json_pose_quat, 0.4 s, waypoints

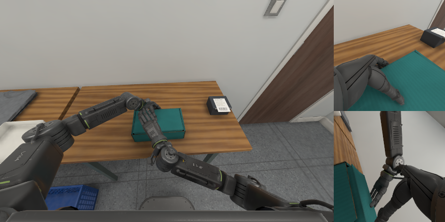R 452 80 161, 82 6 -57, 43 60 67, 81, tips 11 -31 90, 18 110 90, 3 111 91, -10 111 88, -26 105 70. L 568 54 89, -27 -55 -79, -96 15 22, 81, tips 13 10 103, 18 -90 104, 3 -89 105, -11 -90 102, -24 -87 86. Base. Head 0 50. Camera 130 1 639, 64 0 -77, 0 -100 0
{"right": {"position": [0.452, 0.080, 0.161], "rotation": [0.400, 0.381, 0.801, 0.229], "gripper": 0.081, "thumb": [0.011, -0.031, 0.090], "index": [0.018, 0.110, 0.090], "middle": [0.003, 0.111, 0.091], "ring": [-0.010, 0.111, 0.088], "little": [-0.026, 0.105, 0.070]}, "left": {"position": [0.568, 0.054, 0.089], "rotation": [0.301, 0.641, -0.696, 0.117], "gripper": 0.081, "thumb": [0.013, 0.010, 0.103], "index": [0.018, -0.090, 0.104], "middle": [0.003, -0.089, 0.105], "ring": [-0.011, -0.090, 0.102], "little": [-0.024, -0.087, 0.086]}, "base": [0.000, 0.000, 0.000], "head": [0.001, 0.874]}

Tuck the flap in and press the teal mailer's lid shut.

{"right": {"position": [0.435, 0.079, 0.172], "rotation": [0.400, 0.381, 0.802, 0.229], "thumb": [0.012, -0.031, 0.089], "middle": [0.003, 0.110, 0.091], "little": [-0.025, 0.105, 0.069]}, "left": {"position": [0.566, 0.053, 0.084], "rotation": [0.270, 0.631, -0.710, 0.159], "thumb": [0.009, 0.010, 0.102], "middle": [0.004, -0.089, 0.105], "little": [-0.024, -0.088, 0.086]}}
